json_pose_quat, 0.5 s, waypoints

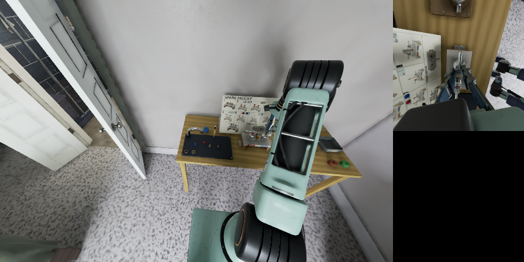R 583 -245 145, 0 0 -100, -94 -35 0, 20. Base. Camera -2 143 739, 66 7 -75, 10 -99 0
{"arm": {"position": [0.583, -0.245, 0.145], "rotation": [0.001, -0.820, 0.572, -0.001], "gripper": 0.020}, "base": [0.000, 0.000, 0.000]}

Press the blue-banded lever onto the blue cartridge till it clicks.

{"arm": {"position": [0.582, -0.244, 0.132], "gripper": 0.010}}
